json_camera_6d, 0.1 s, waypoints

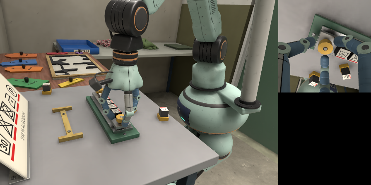R -46 65 520, -8 91 40, -34 -40 85, 39, tips 0 -28 146, 24 13 146, -24 14 146. Base. Camera 323, 8 -92 -39
{"arm": {"position": [-0.046, 0.065, 0.520], "rotation": [-0.938, 0.067, -0.340, -0.337, -0.400, 0.852], "gripper": 0.039, "thumb": [0.000, -0.028, 0.146], "index": [0.024, 0.013, 0.146], "middle": [-0.024, 0.014, 0.146]}, "base": [0.000, 0.000, 0.000]}

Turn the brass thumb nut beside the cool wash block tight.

{"arm": {"position": [-0.047, 0.064, 0.519], "rotation": [-0.804, 0.178, -0.568, -0.590, -0.366, 0.720], "gripper": 0.039, "thumb": [0.000, -0.028, 0.146], "index": [0.023, 0.014, 0.146], "middle": [-0.023, 0.014, 0.146]}, "base": [0.000, 0.001, 0.000]}
